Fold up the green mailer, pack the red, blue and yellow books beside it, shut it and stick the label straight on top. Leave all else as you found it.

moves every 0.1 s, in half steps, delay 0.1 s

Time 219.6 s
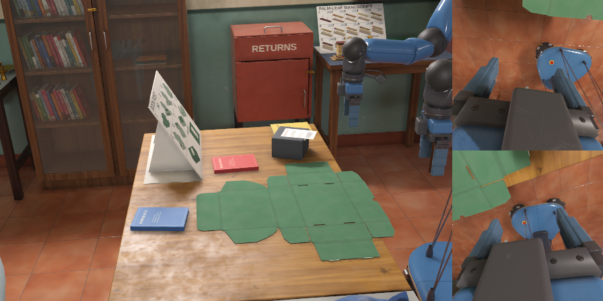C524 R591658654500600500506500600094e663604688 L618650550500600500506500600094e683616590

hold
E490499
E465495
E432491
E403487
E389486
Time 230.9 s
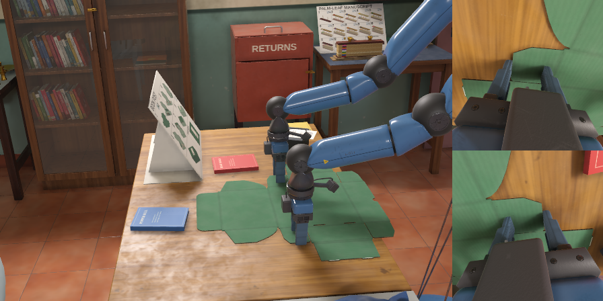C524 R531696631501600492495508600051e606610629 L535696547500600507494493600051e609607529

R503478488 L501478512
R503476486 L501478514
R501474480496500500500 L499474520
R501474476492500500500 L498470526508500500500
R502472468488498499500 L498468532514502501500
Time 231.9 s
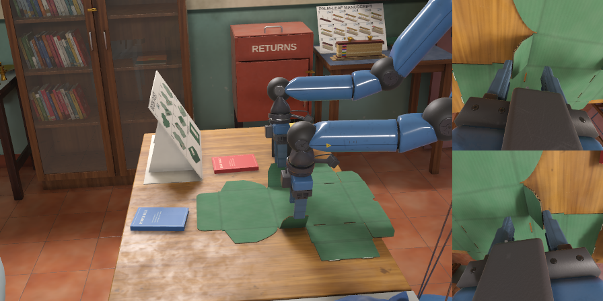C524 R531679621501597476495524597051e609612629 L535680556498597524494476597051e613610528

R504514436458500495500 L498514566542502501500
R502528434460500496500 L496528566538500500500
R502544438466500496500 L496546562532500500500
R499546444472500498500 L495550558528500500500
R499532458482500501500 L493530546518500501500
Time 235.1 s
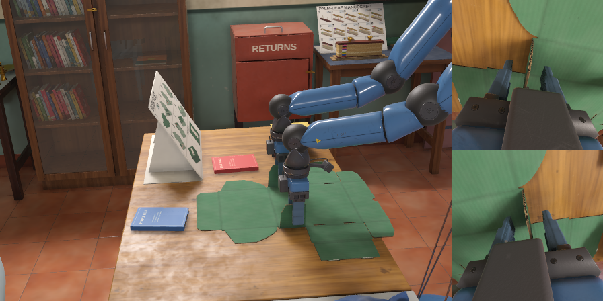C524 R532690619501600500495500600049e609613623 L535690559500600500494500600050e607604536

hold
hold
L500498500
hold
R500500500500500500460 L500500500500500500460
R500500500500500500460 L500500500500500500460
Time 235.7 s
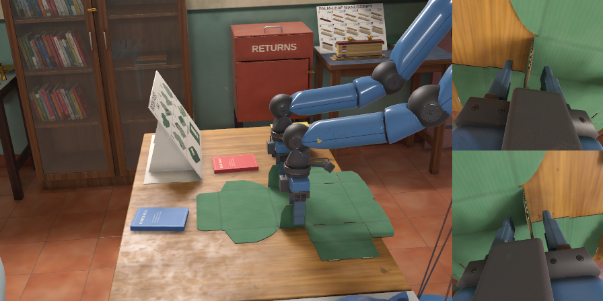C524 R532690618501600500495500600049e610613623 L536690559500600500494500600050e608604536

R500500500500500500460 L500498500500500500460
R500498500500500500460
R502498500500500500472
L500500500500500500463
hold
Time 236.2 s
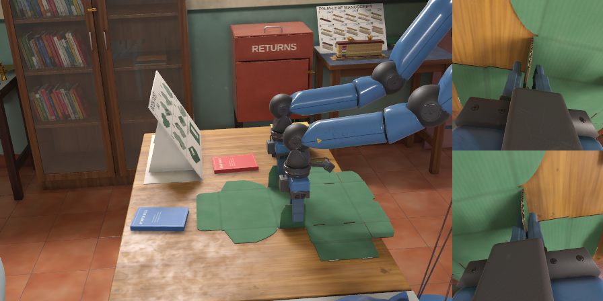C524 R532689618501600500495500600006e610613623 L536690559500600500494500600010e608604536

hold
hold
hold
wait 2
R499500476 L501498476
R499498452 L501498452
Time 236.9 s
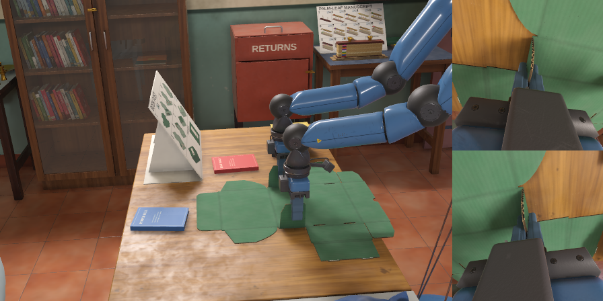C524 R532689617501600500495500600006e610613622 L536689557500600500494500600006e608605535

R500498440 L500500440
R499500442 L500500440
R501500444 L499500444
R499498446 L499498446
R499500446 L499498446
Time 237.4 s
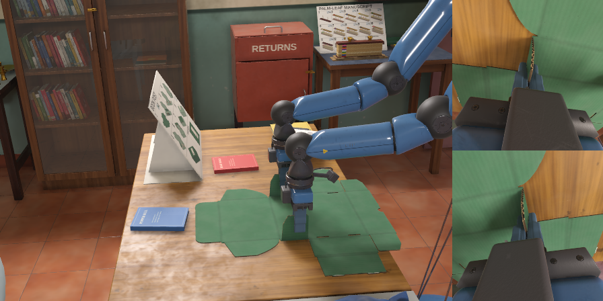C524 R532689601501600500495500600006e608611615 L535689541500600500494500600006e611609527

R499500448 L501500448
R500500468 L500500466
R501500488
hold
hold
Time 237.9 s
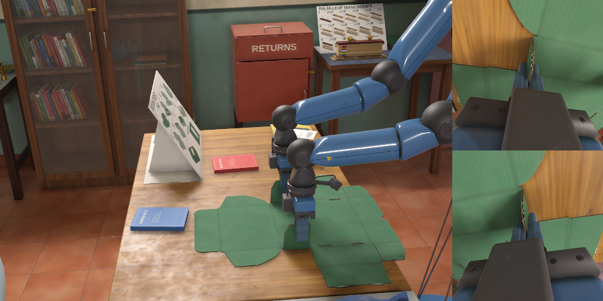C524 R532689593501600500494500600006e606610612 L535689533500600500494500600006e612610524

hold
hold
hold
R500498502
L500498502
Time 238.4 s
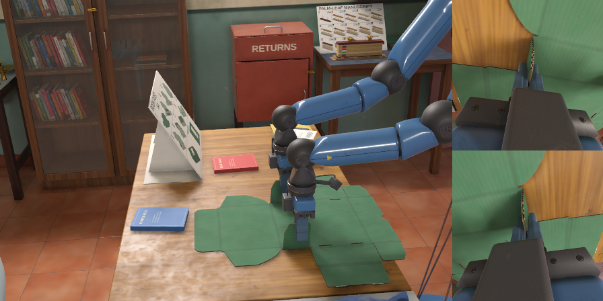C524 R532689594501600500494500600006e606610612 L535689534500600500494500600006e612610524

hold
R500500500 L500498500
hold
R500500500502500500540 L500500500500500500540
R500500500502500500540 L500500500500500500540
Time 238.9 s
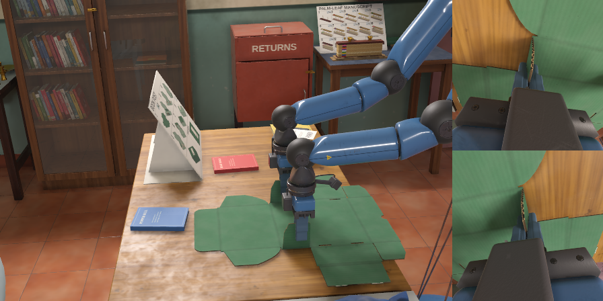C524 R532689594501600500494500600006e606610612 L535689534500600500494500600006e612610524

R500500500500500500540 L500498500500500500540
R500500500500500502540 L500498500500500500540
R500498500500500502530
hold
hold
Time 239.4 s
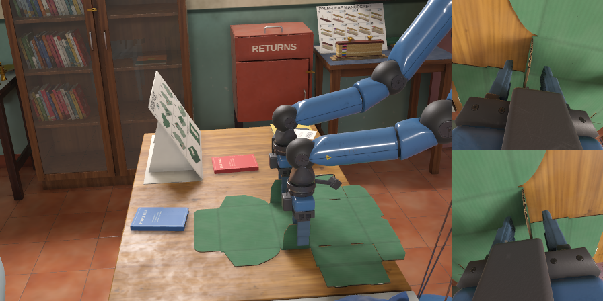C524 R532689594500600500494500600050e607610612 L535689534500600500494500600050e612610524

hold
hold
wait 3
R502484500 L502484500
R500456500 L502458500
R500438500 L500438500
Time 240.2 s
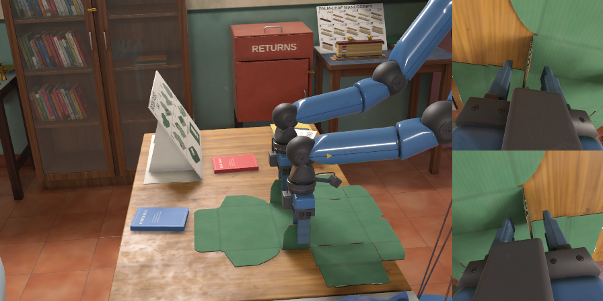C524 R532687594500600500494500600050e607610612 L535687534500600500494500600050e612610524

R502434500 L502432500
R522442507498500498500 L520442495
R555456517 L555458487502500500500
R581468525496500500500 L581468483504500500500
R589472527496500500500 L591470481
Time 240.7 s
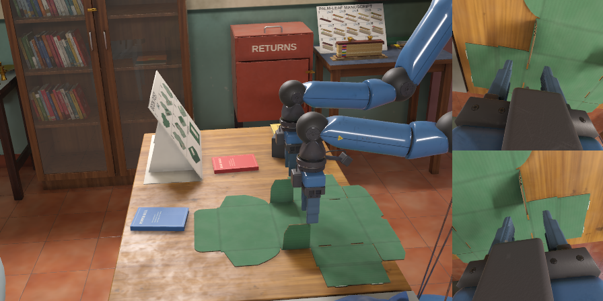C524 R541671597500600498494502600050e619618616 L545671532499600502494498600050e625618522

R592480530496500498500 L593480480504500500500
R590494529496500498500 L593496480504500498500
R589512527496500498500 L591512481504500498500
R585528527 L587528481504500498500
R583540527498502498500 L583540481
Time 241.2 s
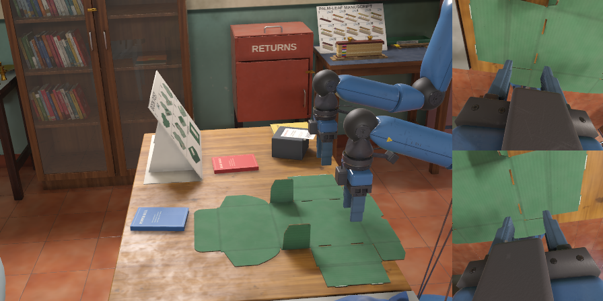C524 R563670604500600495494505600050e638626621 L568670527499600505494495600050e644626519

R579548525496502500500 L579548483502500500500
R577552525496500500500 L577552485504500500500
R575552524496500500500 L577552485
R557542517 L559540487502500500500
R528520508 L526520494
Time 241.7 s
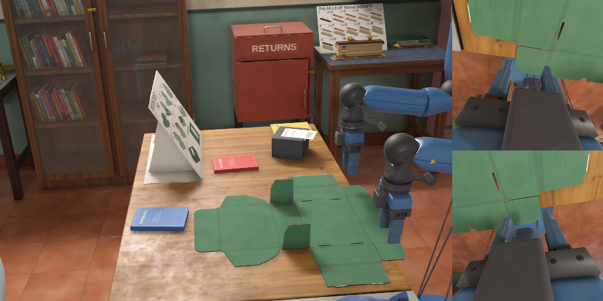C524 R585684611500600491495509600050e664629626 L590684522499600508494492599050e670629518

hold
hold
hold
hold
R500536502500498500500 L502528502
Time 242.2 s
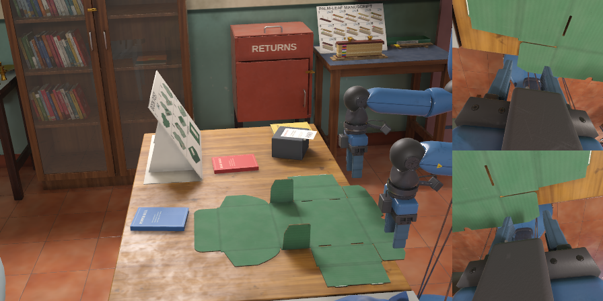C524 R586684611501600492495508600050e665628626 L590685522499600508494492599050e671629518

R498568504 L502554502502500498500
R498562504 L502554502
R498538500 L498538502500500500500
R498516494 L500526502
R501504488 L500516502
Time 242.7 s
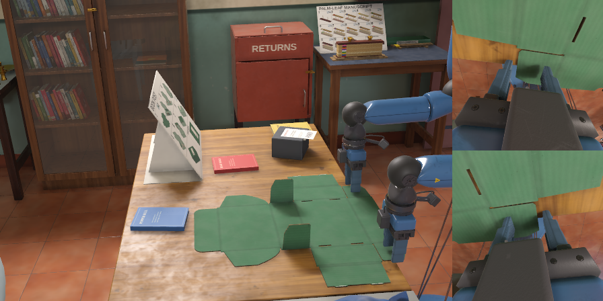C524 R585697611501600492494508600050e664629626 L591696523500600509494491599050e670629518

R501502486 L500508506
R501502486 L499504510
L499504514
R500500494 L499504516
R500496496 L499502514
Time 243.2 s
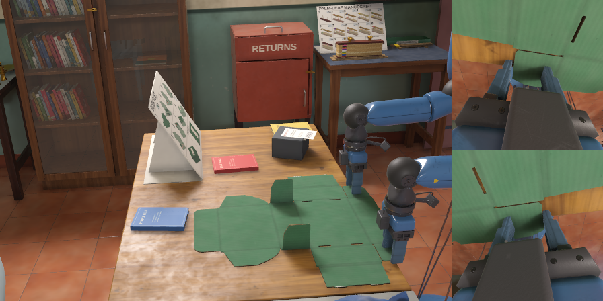C524 R586697609501600493494508600050e664629626 L591697524500600507494493600051e670629518

R498492498 L499500510
R498486498 L499496510
R500482494 L500492508
R501478490 L500486508
R501476486496498500500 L500482508
